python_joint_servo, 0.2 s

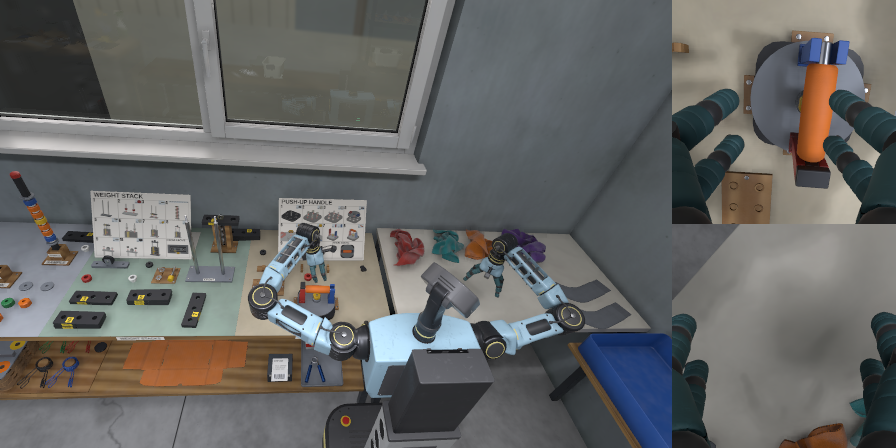R joints -22 99 43 113 -73 106 161, 378 -381 207, -1 0 -100, 65 76 -1, 112, tips 19 -66 131, 19 66 131, -19 66 131, -19 -66 131. L joints 102 68 -88 101 -71 93 -141, 462 281 168, 1 -26 -97, -100 -6 0, 59, tips 18 37 131, 19 -37 131, -19 -38 131, -19 38 131. Torso joints 540. Base. Camera -508 393 1236, 76 -12 -64, -7 -99 10
right.servo_j([-0.376, 1.732, 0.747, 1.973, -1.282, 1.847, 2.802])
right.gripper.move(0.112)
right.move_thumb(0.019, -0.066, 0.131)
right.move_index(0.019, 0.066, 0.131)
right.move_middle(-0.019, 0.066, 0.131)
right.move_ring(-0.019, -0.066, 0.131)
left.servo_j([1.783, 1.189, -1.541, 1.764, -1.238, 1.616, -2.465])
left.gripper.move(0.059)
left.move_thumb(0.018, 0.037, 0.131)
left.move_index(0.019, -0.037, 0.131)
left.move_middle(-0.019, -0.038, 0.131)
left.move_ring(-0.019, 0.038, 0.131)
torso.move(0.540)
base.move(0.000, 0.000, 0.000)

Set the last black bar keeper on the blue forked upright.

right.servo_j([-0.376, 1.731, 0.748, 1.973, -1.281, 1.848, 2.802])
left.servo_j([1.750, 0.998, -1.599, 1.672, -1.269, 1.463, -2.297])
left.gripper.move(0.060)
left.move_thumb(0.018, 0.038, 0.131)
left.move_index(0.019, -0.038, 0.131)
left.move_middle(-0.019, -0.039, 0.131)
